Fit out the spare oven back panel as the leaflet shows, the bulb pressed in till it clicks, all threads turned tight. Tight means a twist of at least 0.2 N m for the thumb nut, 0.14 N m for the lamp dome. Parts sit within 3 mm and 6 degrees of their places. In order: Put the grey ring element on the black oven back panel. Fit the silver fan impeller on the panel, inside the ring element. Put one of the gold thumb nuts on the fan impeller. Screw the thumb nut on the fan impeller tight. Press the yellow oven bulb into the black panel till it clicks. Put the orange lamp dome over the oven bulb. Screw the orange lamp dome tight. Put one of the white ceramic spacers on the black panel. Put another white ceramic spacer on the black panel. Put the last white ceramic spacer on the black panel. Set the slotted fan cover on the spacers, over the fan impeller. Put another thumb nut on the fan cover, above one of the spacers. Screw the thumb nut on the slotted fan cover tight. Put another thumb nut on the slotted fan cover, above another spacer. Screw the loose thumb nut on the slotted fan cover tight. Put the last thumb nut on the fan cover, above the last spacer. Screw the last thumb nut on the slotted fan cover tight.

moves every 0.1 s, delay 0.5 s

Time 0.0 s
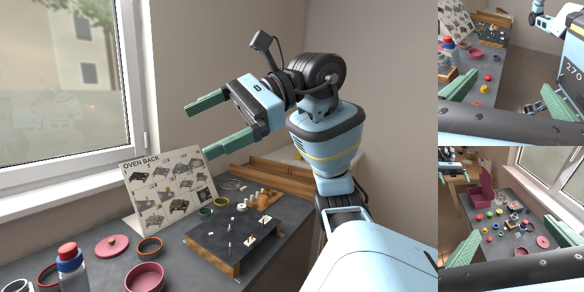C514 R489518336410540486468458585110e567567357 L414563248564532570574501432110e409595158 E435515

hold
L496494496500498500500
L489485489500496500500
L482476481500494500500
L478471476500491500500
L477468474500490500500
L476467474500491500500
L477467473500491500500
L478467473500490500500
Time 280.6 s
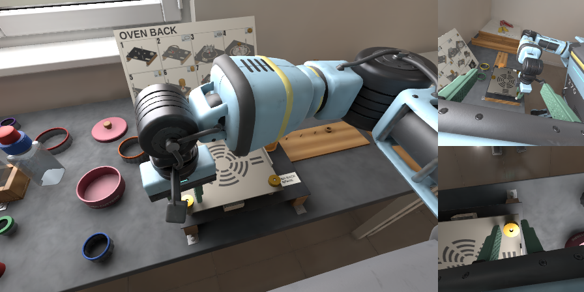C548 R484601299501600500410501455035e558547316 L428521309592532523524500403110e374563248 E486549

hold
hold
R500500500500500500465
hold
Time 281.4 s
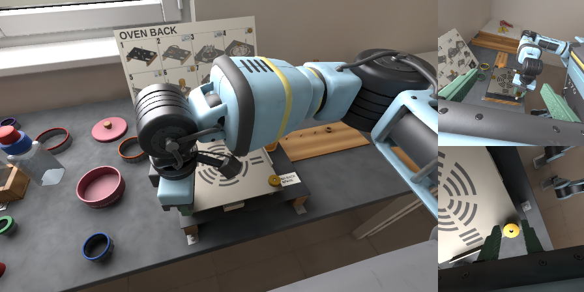C548 R484601299502600500502500400035e558548316 L428521309592532523524500403110e374563248 E486549

R500500501501540500500
R500500501501551500500
R500500501501554500500
R500500501501554500500
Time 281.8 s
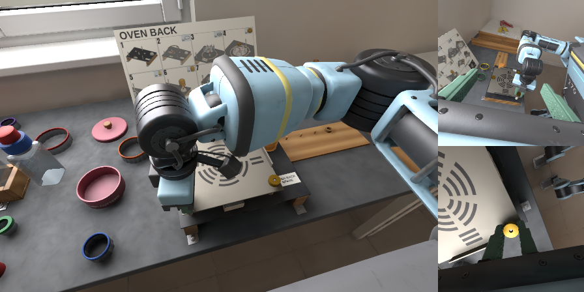C548 R484601299502600500502500400024e557548316 L428521309592532523524500403110e374563248 E486549

R500500501501554500500
R500500501502554499500
R500500501502554499500e498496500
R501500501501554499500
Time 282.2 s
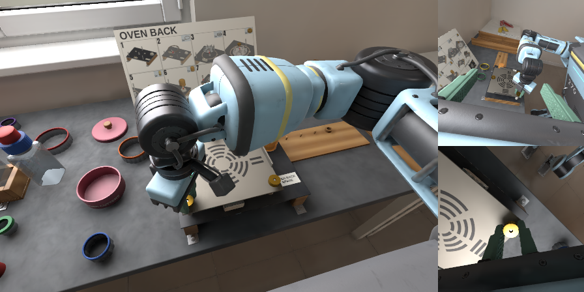C548 R484601299501600499455500411024e558547316 L428521309592532523524500403110e374563248 E486549

R501500501501554499500
R501500501501554499500
R501500501501553499500
R501500501501553499500
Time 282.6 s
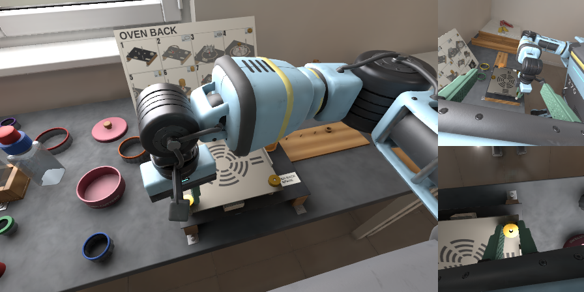C548 R483601299501600499404500472024e558548316 L428521309592532523524500403110e374563248 E486549

R501500501501554499500e499498500
R501500501501554499500
R501500501500554499500
R501500501500554499500
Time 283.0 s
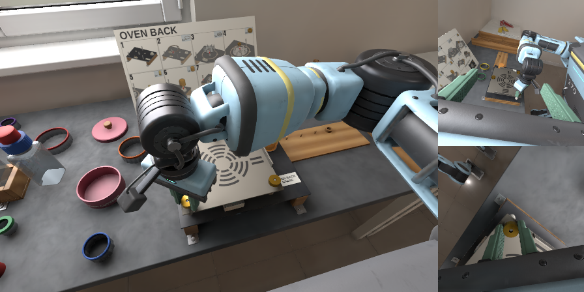C548 R484601299500600500414500551024e558548316 L428521309592532523524500403110e374563248 E486549

R501500501501554499500
R501500501501553499500e499498500
R501500501501553499500
R501500500501554499500
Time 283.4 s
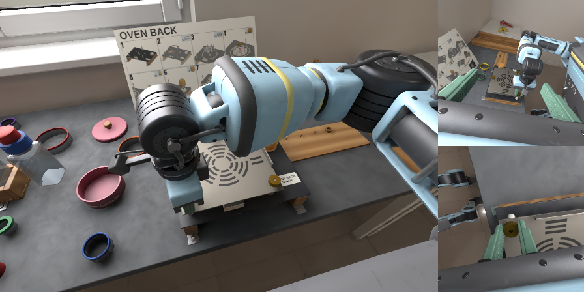C548 R483602299500600500478500597024e558548316 L428521309592532523524500403110e374563248 E486549

R501500500501554499500
R501500500501554499500
R501500500501554499500e499498500
R501500500501553499500
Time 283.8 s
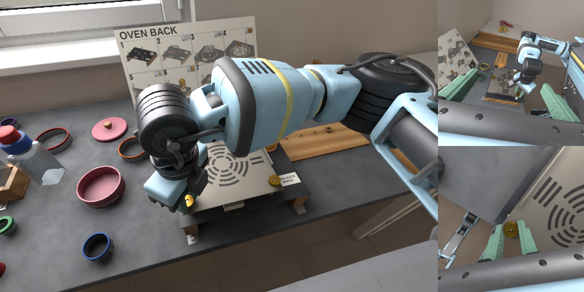C548 R483602299501600500555500583024e558549316 L428521309592532523524500403110e374563248 E486549

R501500500501553499500
R501500500500554499500
R500500500500553499500
R500500500500536499500
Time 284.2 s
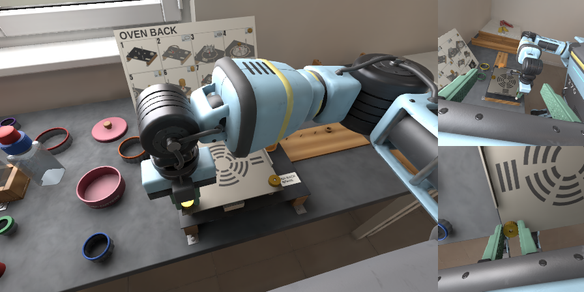C548 R484602299501600500599500517024e558550316 L428521309592532523524500403110e374563248 E486549

R500500500500514499500
hold
hold
R500500500500500500511
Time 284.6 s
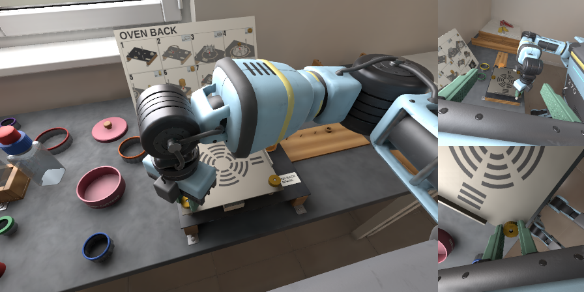C548 R484602299500600500580500440024e558550316 L428521309592532523524500403110e374563248 E486549

hold
hold
hold
R500500500500491499500
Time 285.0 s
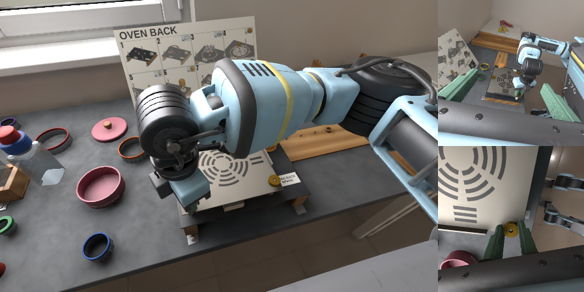C548 R484602299501600500557500418024e558550316 L428521309592532523524500403110e374563248 E486549

R500500500499471499500e501496501
R500500500499454500500
R501500500499447500500
R500499500499446501500
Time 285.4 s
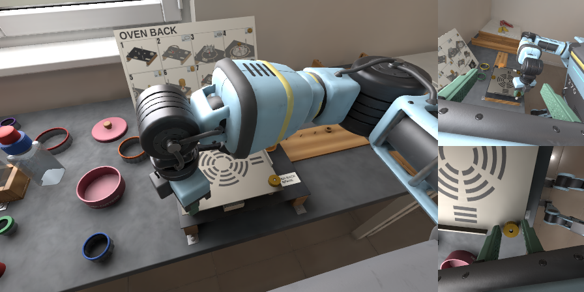C548 R484602299501600500557500418035e558550316 L428521309592532523524500403110e374563248 E486549

R500500500499446501500
R500500500500446500500
R500500500500447500500e500496500
R500500500499447500500
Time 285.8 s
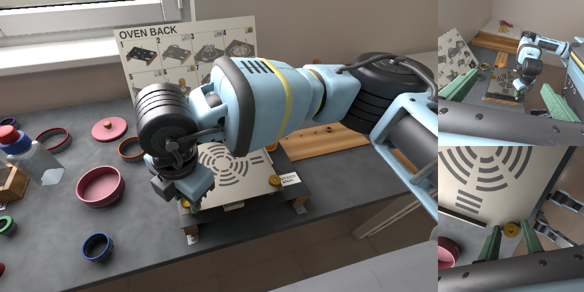C548 R484601299501600500584499446035e558549316 L428521309592532523524500403110e374563248 E486549

R500500500499446500500
R500501500499446501500
R500500500500447501500
R500500500500447500500
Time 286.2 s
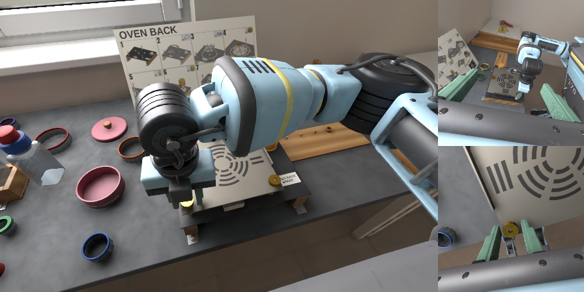C548 R484601299501600500597499524035e558549316 L428520309592532523524500403110e374563248 E486549

R500500500499446500500
R500500500499446500500e500496500
R500500500499446500500
R500500500500446500500
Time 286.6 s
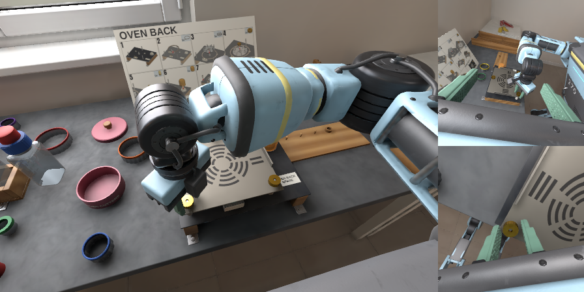C548 R484602299501600500549500587035e558549316 L428521309592532523524500403110e374563248 E486549

R500500500499447501500
R500500500499447500500
R500500500500446500500
R500500500500446500500
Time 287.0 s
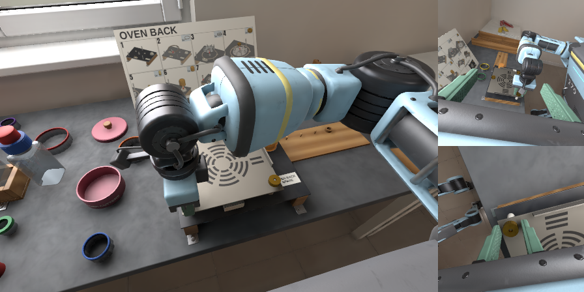C548 R484602299501600500470501595035e558548316 L428521309592532523524500403110e374563248 E486549

R500500500499447500500
R500500500499446500500e500497500
R500500500499446500500
R500499501499446500500
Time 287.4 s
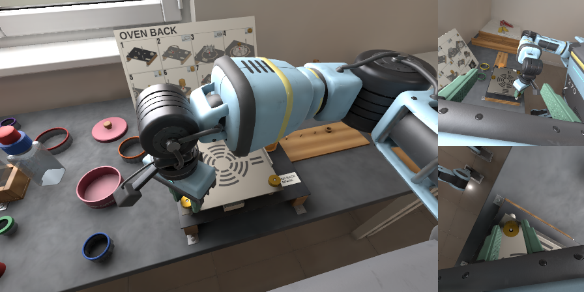C548 R484602299501600500410501544035e558548316 L428521309592532523524500403110e374563248 E486549

R500500500499447500500
R500500500499447500500
R500500500500446501500
R500500500500455501500
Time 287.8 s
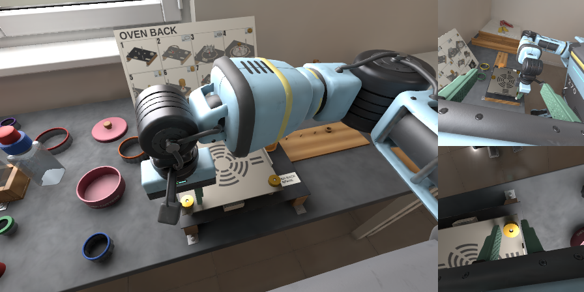C548 R484602299501600500406501465035e558548316 L428521309592532523524500403110e374563248 E486549

R500500500500476500500
R500500500
hold
R500500500500500500465
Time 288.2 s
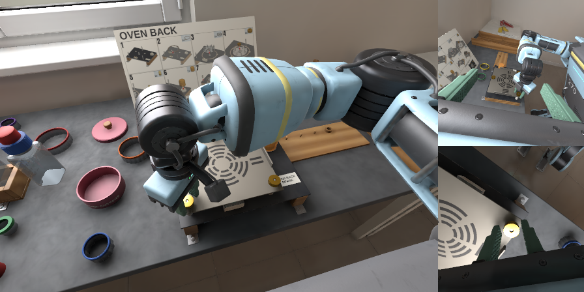C548 R484602299502600500461500408035e558548316 L428521309592532523524500403110e374563248 E486549

hold
hold
hold
R500500501500509500500e499496500
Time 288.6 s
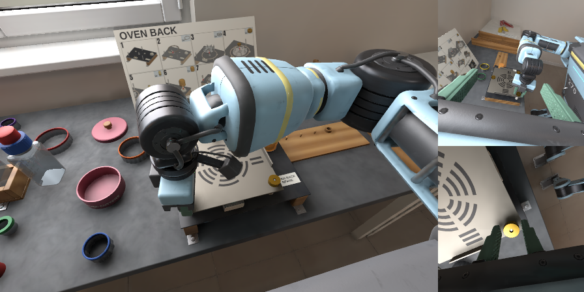C548 R484602299501600500502500400035e558548316 L428521309592532523524500403110e374563248 E486549

R500500501500529500500
R500500501501546500500
R500500501501553499500
R500500501501554499500
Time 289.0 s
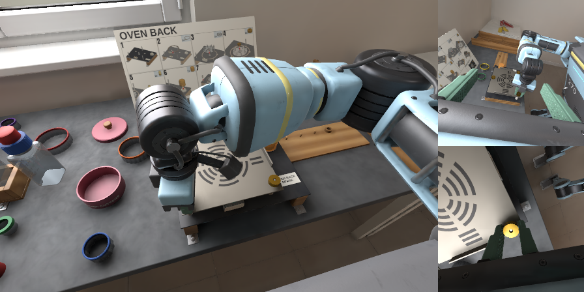C548 R484602299501600500502500400025e558548316 L428521309592532523524500403110e374563248 E486549

R500500501501555499500
R500500501501555499500
R500500501502554499500e499497500
R500500501502554499500
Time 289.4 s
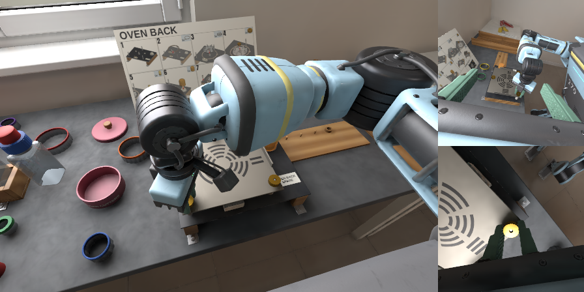C548 R484602299501600500464500407025e558547316 L428521309592532523524500403110e374563248 E486549

R501500501501553499500
R501500501501553499500
R501500501501554499500
R501500501501554499500e499498500
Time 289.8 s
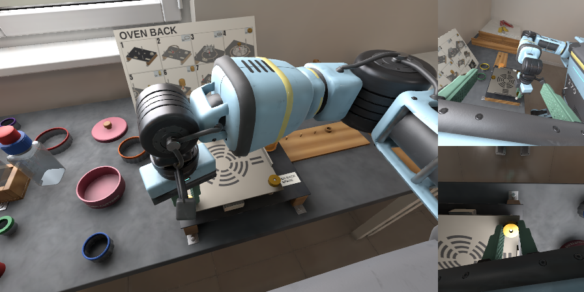C548 R483602299501600499407500463025e558548316 L428521309592532523524500403110e374563248 E486549

R501500501501554499500
R501500501501554499500
R501500501500554499500
R501500501500554499500
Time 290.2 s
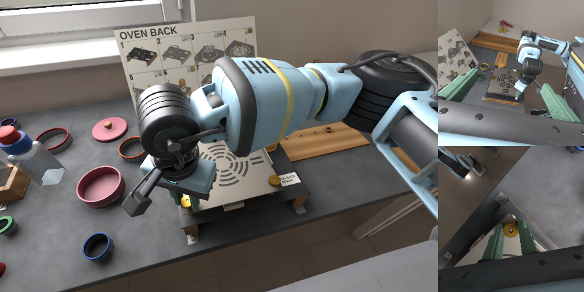C548 R484602299500600500409500541025e558548316 L428521309592532523524500403110e374563248 E486549

R501500501501553499500e498497500
R501500501501553499500
R501500501500554499500
R501500500501554499500
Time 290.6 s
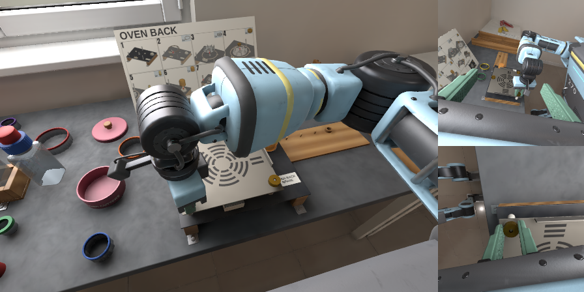C548 R483602299500600500468500595025e558549316 L428521309592532523524500403110e374563248 E486549

R501500500501554499500
R501500500500554499500
R501500500500554499500e499498500
R501500500500553499500
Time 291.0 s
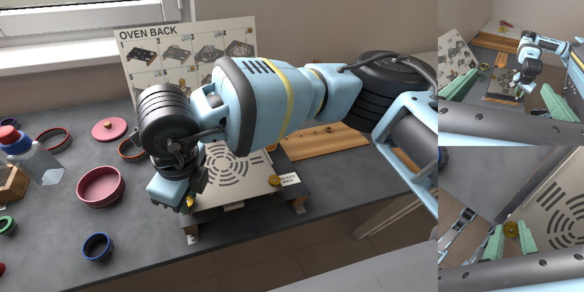C548 R483602299500600500546500589025e558548316 L428521309592532523524500403110e374563248 E486549

R501500500500554498500
R501500500500554498500
R500500500500554499500
R500500500500545499500
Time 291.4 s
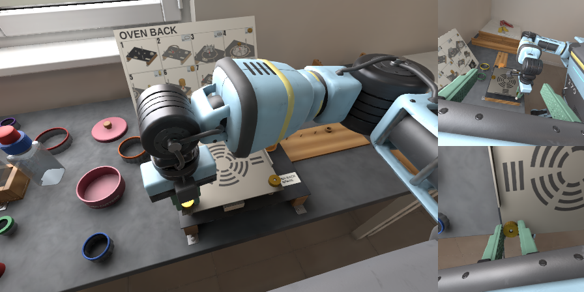C548 R483602299500600500593500536025e558550316 L428521309592532523524500403110e374563248 E486549

R500500500500524499500
R500500500500507499500
R500500500500501499500
hold
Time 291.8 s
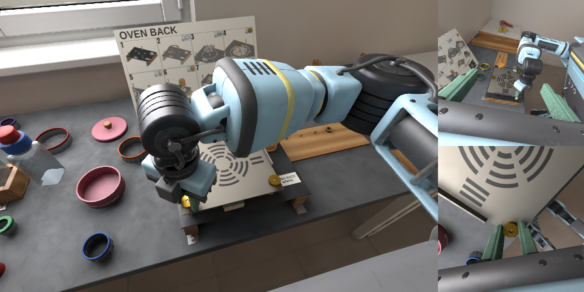C548 R484602299500600500585500448025e558550316 L428521309592532523524500403110e374563248 E486549

hold
R500500500500500499510
hold
hold
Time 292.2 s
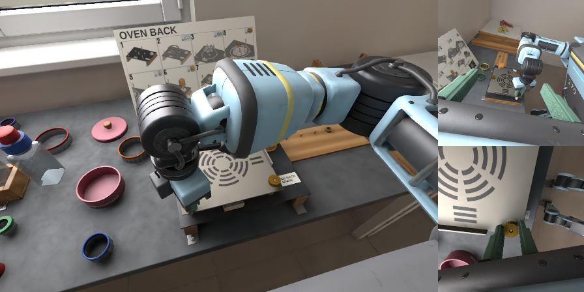C548 R484602299500600500557500418025e558550316 L428521309592532523524500403110e374563248 E486549

hold
R500500500500491500500
R500500500500471500500
R500500500499454500500e500496500
R500500500499448500500
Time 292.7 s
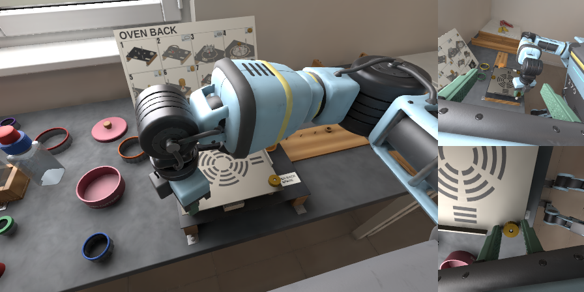C548 R484602299501600500557499418035e558550316 L428521309592532523524500403110e374563248 E486549

R500500500499447501500
R501500500499447501500
R500500500500447500500
R500500500500447500500
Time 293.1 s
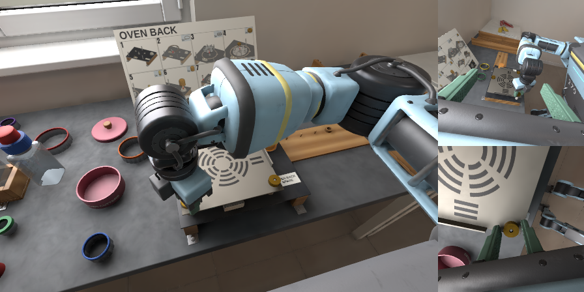C548 R484602299501600500572499430035e557550316 L428521309592532523524500403110e374563248 E486549

R500500500499447500500
R500500500499447500500
R500500500499447500500e499496500
R500500500499448500500
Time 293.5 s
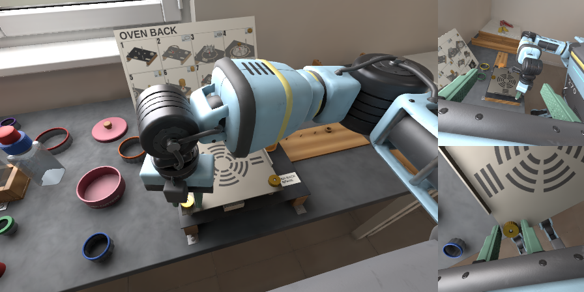C548 R484602299501600500600499503035e558549316 L428521309592532523524500403110e374563248 E486549

R500500500500447501500
R500500500500447501500
R500500500499447500500
R500500500499447500500
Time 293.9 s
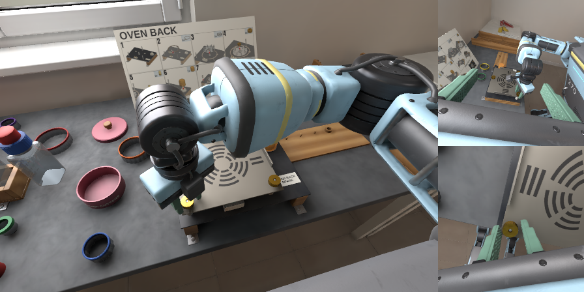C548 R484602299501600500567499574035e558549316 L428521309592532523524500403110e374563248 E486549

R500500500499447500500
R500500500500447500500e499496500
R500500500500447500500
R500500500499447500500
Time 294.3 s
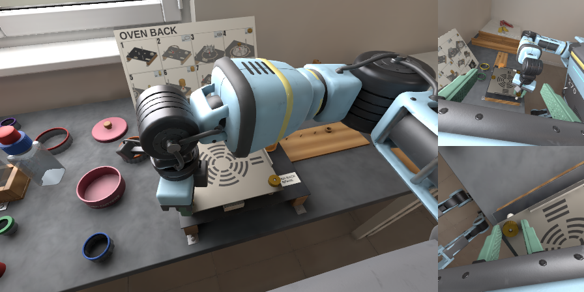C548 R484602299501600500494500600035e558548316 L428521309592532523524500403110e374563248 E486549

R500500500499447500500
R500500500499448500500
R500500500499448500500
R500500500499447500500
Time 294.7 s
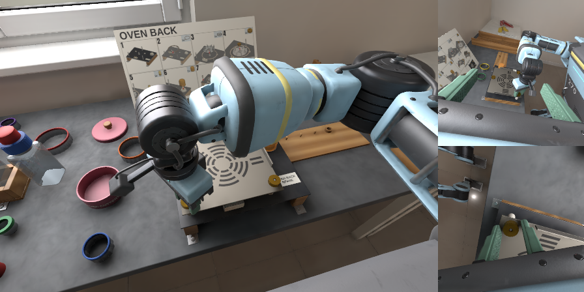C548 R484602299501600500424501565035e558548316 L428521309592532523524500403110e374563248 E486549

R500500500499447501500
R500500500500447501500e500496500
R500500500500447500500
R500500500499447500500
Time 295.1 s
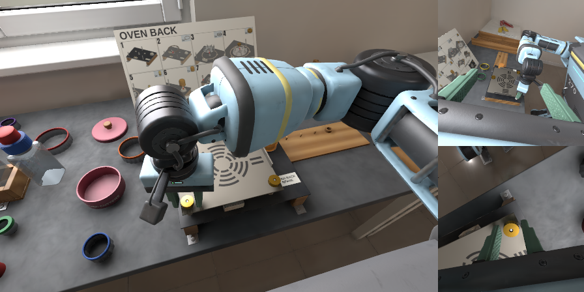C548 R484602299501600500400501491035e558548316 L428521309592532523524500403110e374563248 E486549

R500500500499456500500
R500500500500476500500
R500500500
hold
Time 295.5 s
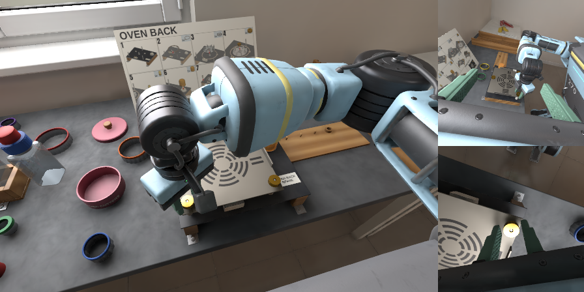C548 R484602299501600500438501422035e558548316 L428521309592532523524500403110e374563248 E486549

R500500500500500500493
hold
R500500500500500500493
hold
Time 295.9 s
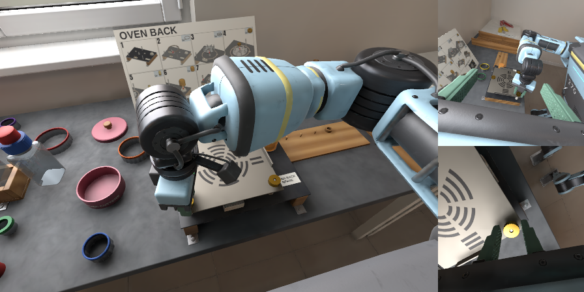C548 R484602299501600500494500400035e558547316 L428521309592532523524500403110e374563248 E486549

R500500501500501500493
hold
R500500501500508500493
R500500501500528500500
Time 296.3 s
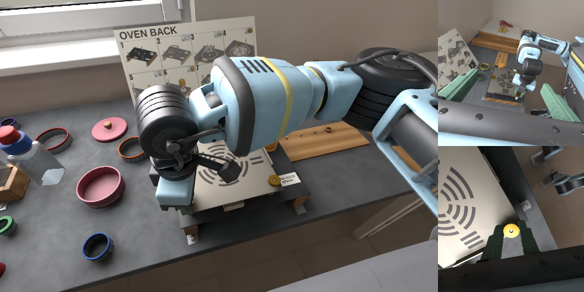C548 R484602299501600500495500400028e558547316 L428521309592532523524500403110e374563248 E486549

R500500501501546500500
R500500501501553500500
R500500501501554500500e500497500
R500500501501553499500
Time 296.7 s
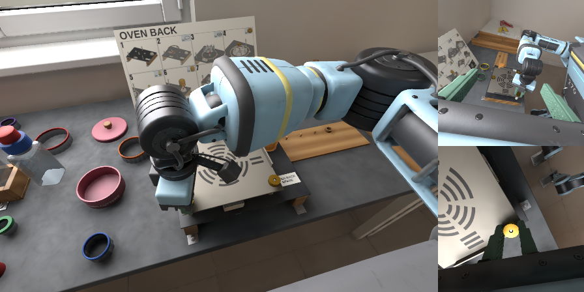C548 R484602299501600500494500400025e558547316 L428521309592532523524500403110e374563248 E486549

R500500501501553499500
R500500501501554499500
R500500501501554499500
R501500501501553499500
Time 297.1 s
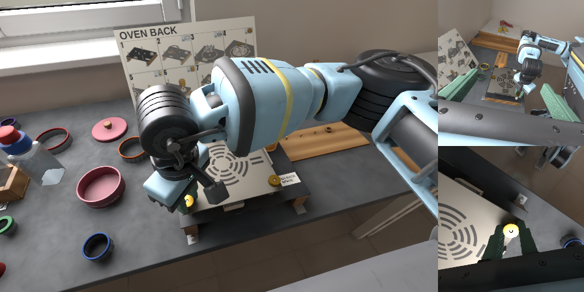C548 R484602299501600499440500420025e558548316 L428521309592532523524500403110e374563248 E486549

R501500501501553499500
R501500501501553499500e499497500
R501500501501553499500
R501500501501553499500
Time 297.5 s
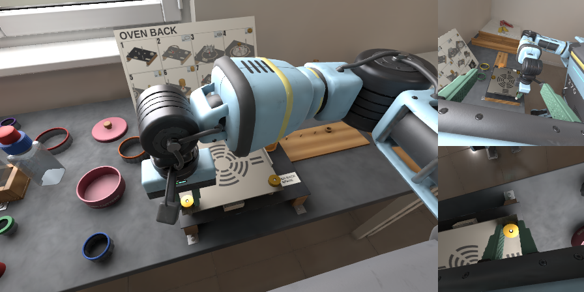C548 R483602299501600499401501488025e558548316 L428521309592532523524500403110e374563248 E486549

R501500501501553499500
R501500501501553499500
R501500501501553499500
R501500501501554499500
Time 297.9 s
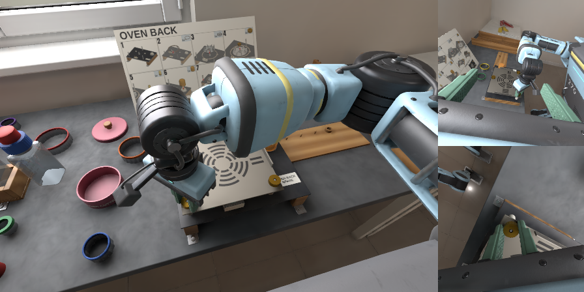C548 R483602299500600499416501555025e558548316 L428521309592532523524500403110e374563248 E486549

R501500501501549499500e499498500
R500500500500479500500
hold
hold
